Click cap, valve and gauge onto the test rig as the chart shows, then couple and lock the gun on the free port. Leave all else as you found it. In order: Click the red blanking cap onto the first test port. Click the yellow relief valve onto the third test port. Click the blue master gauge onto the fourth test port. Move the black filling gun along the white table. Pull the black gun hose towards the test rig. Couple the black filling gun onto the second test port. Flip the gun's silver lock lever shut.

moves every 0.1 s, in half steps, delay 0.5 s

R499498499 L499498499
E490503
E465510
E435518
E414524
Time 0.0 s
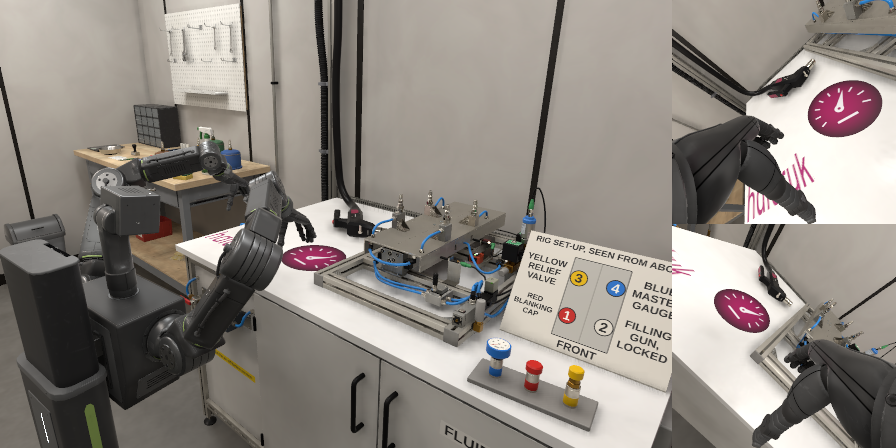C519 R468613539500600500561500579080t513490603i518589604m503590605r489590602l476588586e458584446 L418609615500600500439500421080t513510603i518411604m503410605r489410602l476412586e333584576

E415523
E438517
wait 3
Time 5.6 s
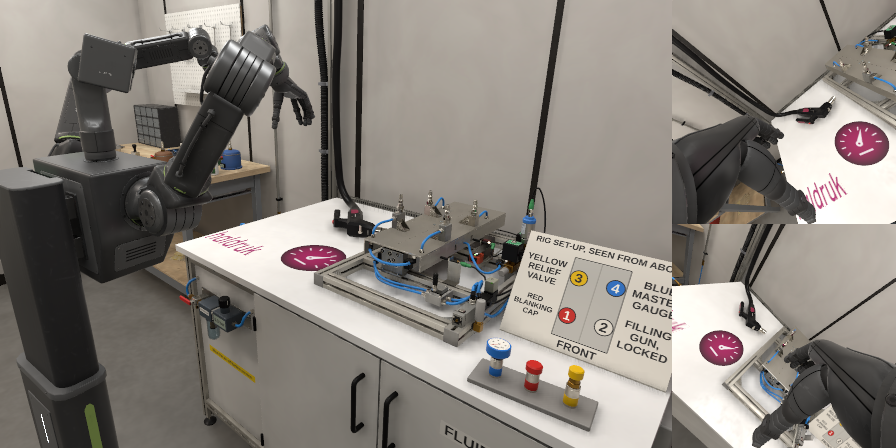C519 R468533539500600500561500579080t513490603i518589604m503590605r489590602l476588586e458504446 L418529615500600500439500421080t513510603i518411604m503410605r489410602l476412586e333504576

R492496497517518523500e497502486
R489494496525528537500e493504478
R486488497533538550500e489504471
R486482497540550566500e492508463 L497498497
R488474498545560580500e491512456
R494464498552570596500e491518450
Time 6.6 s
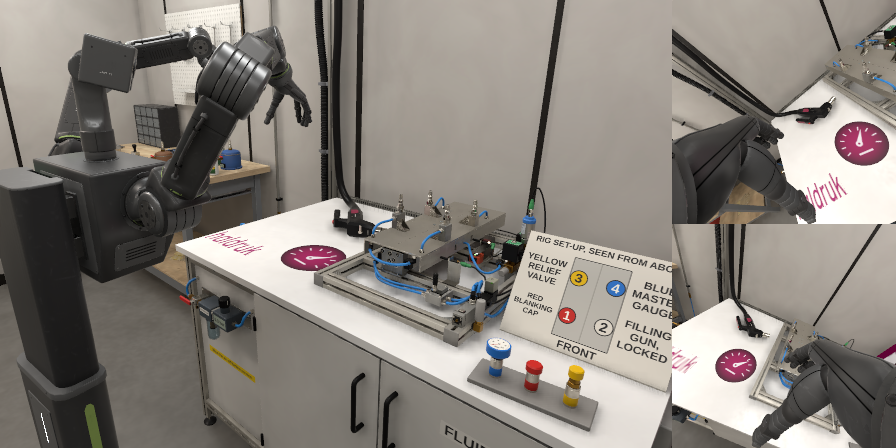C519 R465530540466589529580512558080t513490603i518589604m503590605r489590602l476588586e456506439 L418528615500600500439500421080t513510603i518411604m503410605r489410602l476412586e333504576

R570422460566588680500e490546435
R590430446567584695500e492552435
R608444431569576708500
R621466421573566719500
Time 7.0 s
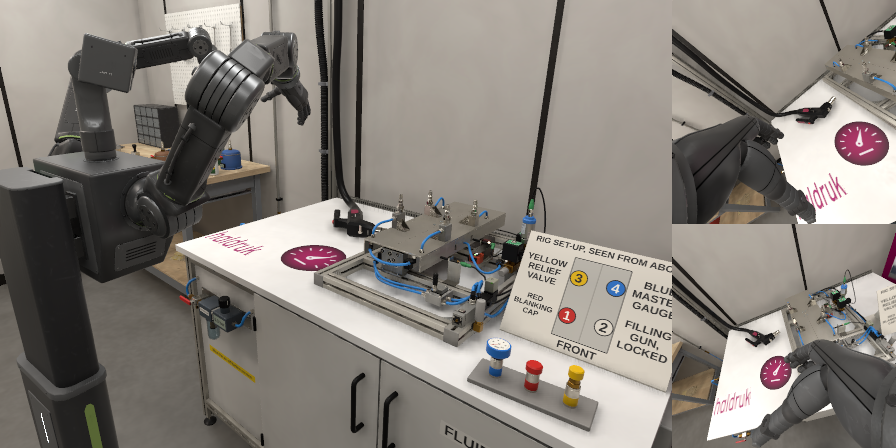C519 R466520540445537575578555531080t513490603i518589604m503590605r489590602l476588586e454510428 L418528615500600500439500421080t513510603i518411604m503410605r489410602l476412586e333504576

R626494412577556726500
R625524409579546731500e503568450
R617554413583534733500
R602578425587526728500
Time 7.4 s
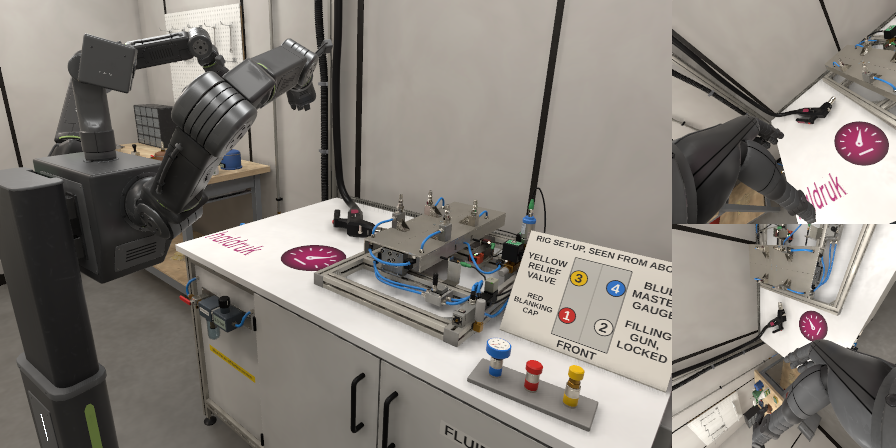C519 R481506533493462592506592538080t513490603i518589604m503590605r489590602l476588586e453519417 L418528615500600500439500421080t513510603i518411604m503410605r489410602l476412586e334504576

R585598437589522722500
R565612451589518716500e513568477
R545618465587516704500e513564481
R527618478583516692500
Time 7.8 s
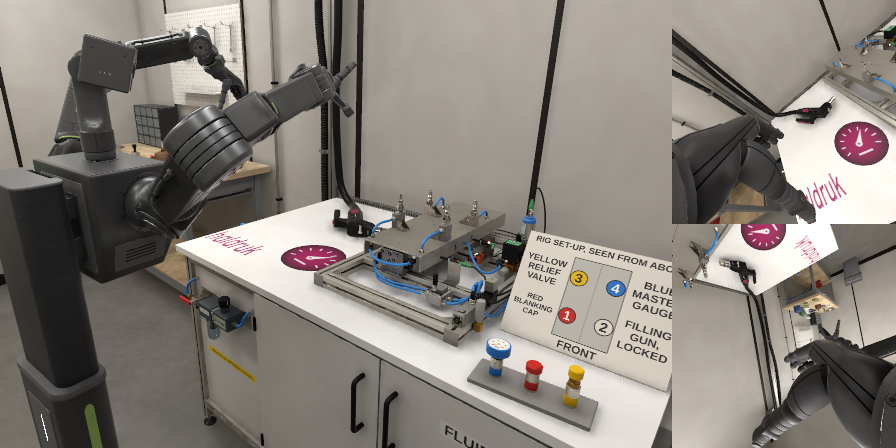C519 R505507518572473564438517577080t513490603i518589604m503590605r489590602l476588586e453530408 L418528615500600500439500421080t513510603i518411604m503410605r489410602l476412586e333504576

R513612488577516679500
R501608498569518666500
R492598504560518650500
R486588510550518631500e516538502
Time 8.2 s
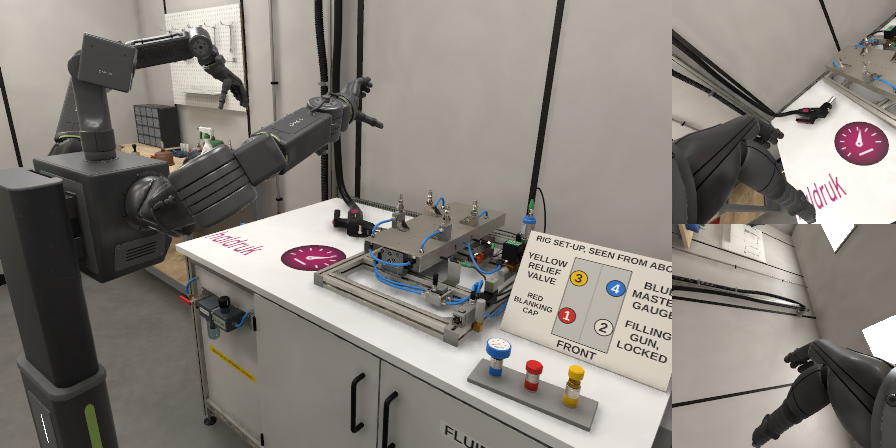C519 R518527508569541559491423563080t513490603i518589604m503590605r489590602l476588586e455541404 L419528615500600500439500421080t513510603i518411604m503410605r489410602l476412586e334504576

R481576510540516613500e516536504
R479564510530514594500e514532503
R479550510522512574500e511522504
R483536506514510554500e508512503
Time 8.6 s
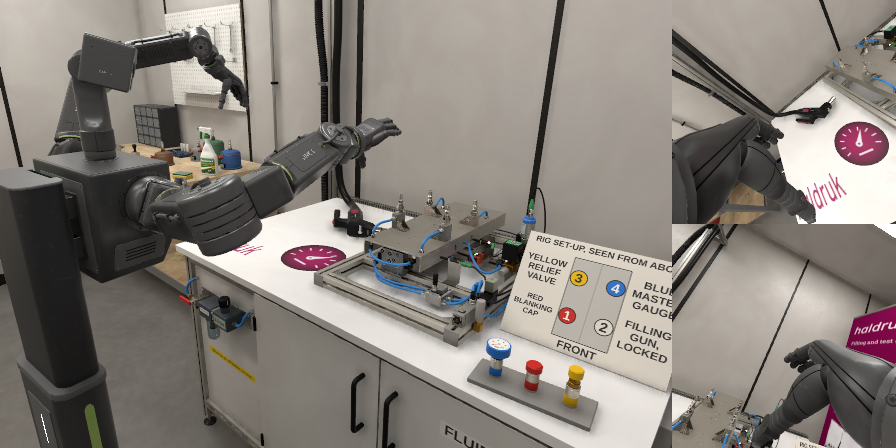C519 R519546508522559578573437527080t513490603i518589604m503590605r489590602l476588586e457550402 L419528615500600500439500421080t513510603i518411604m503410605r489410602l476412586e333504576

R487522506509506533500e506506502
R492510504505504517500e504502501
Re504504501
hold
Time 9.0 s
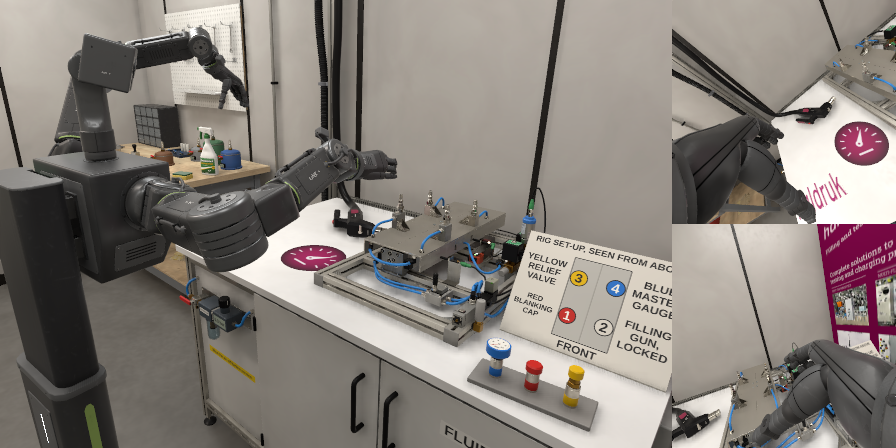C519 R516558510497547588598485511080t513490603i518589604m503590605r489590602l476588586e459555403 L419528615500600500439500421080t513510603i518411604m503410605r489410602l476412586e333504576

hold
hold
hold
R496496499
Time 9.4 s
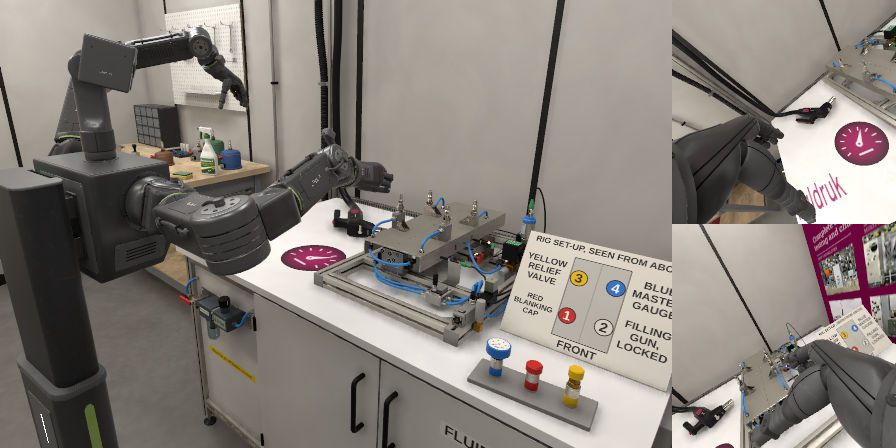C519 R514561510493542590600500507080t513490603i518589604m503590605r489590602l476588586e460556403 L418528615500600500439500421080t513510603i518411604m503410605r489410602l476412586e333504576

B501499498
B504497492
B508494483
B512491474
B516488465
B520485457
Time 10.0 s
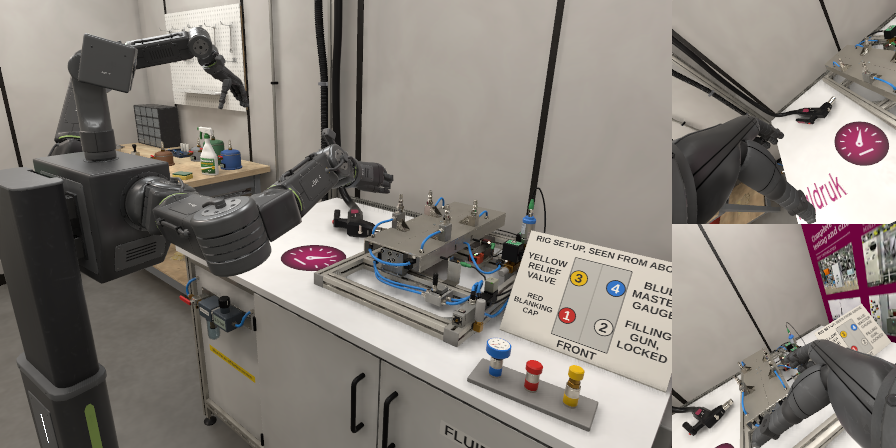C519 R514561510494542590600500507080t513490603i518589604m503590605r489590602l476588586e460556403 L419528615500600500438500421080t513510603i518411604m503410605r489410602l476412586e334504576

B524482449
B527479442
B530476435
B532474429
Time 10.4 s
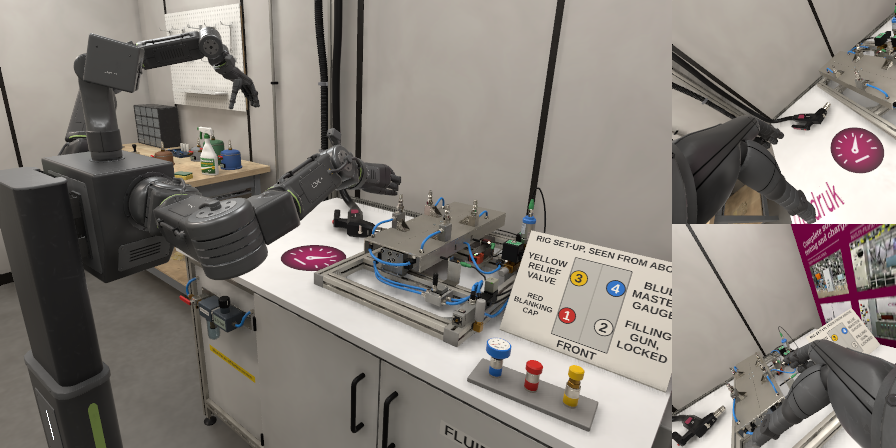C519 R521560501500542591600500500080t513490603i518589604m503590605r489590602l476588586e460556398 L433528612500600500433500426080t513510603i518411604m503410605r489410602l476412586e346504579

B535472424
B536471421
B537469418
B538469416
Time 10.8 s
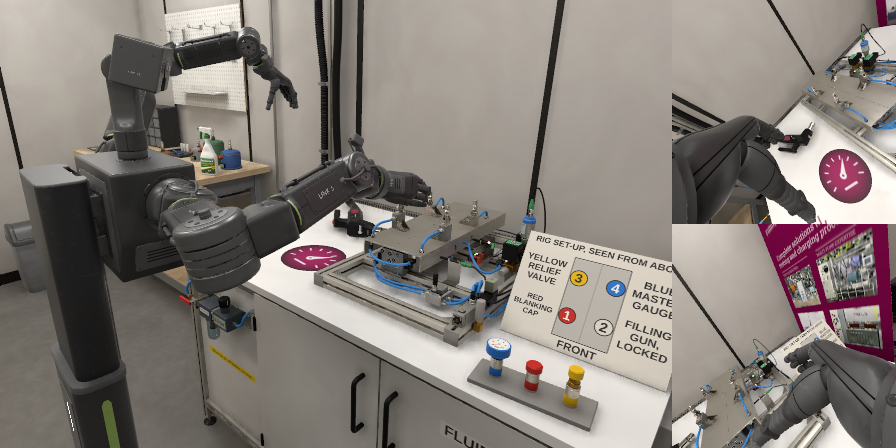C519 R535560478515543589599500484080t513490603i518589604m503590605r489590602l476588586e458556386 L467528602500600500422500438080t513510603i518411604m503410605r489410602l476412586e375504584

B539468415
B539468415
B538468415
B537470417
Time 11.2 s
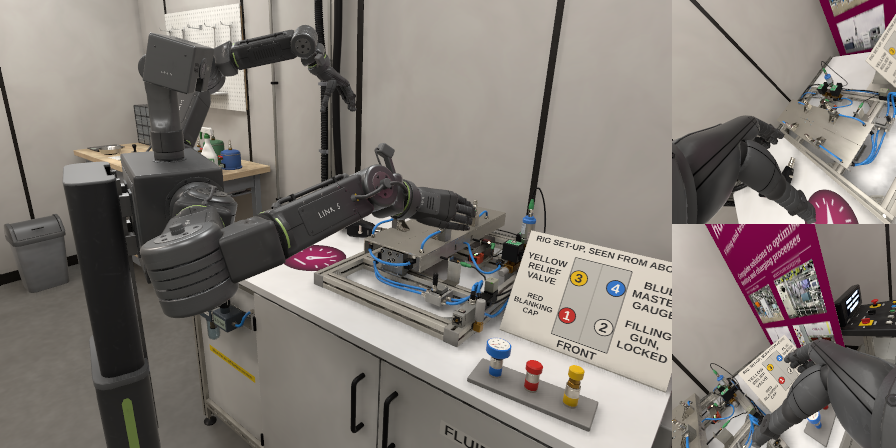C519 R549561443535543584592500462080t513490603i518589604m503590605r489590602l476588586e452556371 L510529579500600500410500457080t513510603i518411604m503410605r489410602l476412586e416504582

B536471421
B534473425
B532474430
B529476436
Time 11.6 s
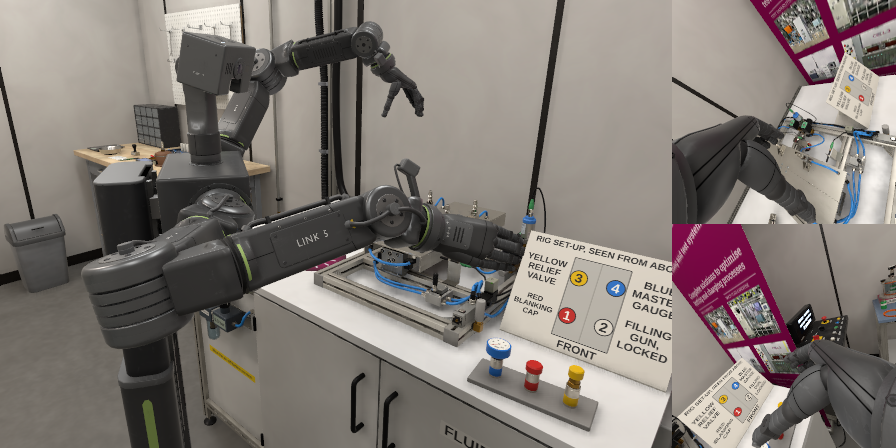C519 R554561402554542573580500440080t513490603i518589604m503590605r489590602l476588586e442556356 L550529544500600500402500481080t513510603i518411604m503410605r489410602l476412586e459504569

B527479442
B523482449
B520485457
B516488466
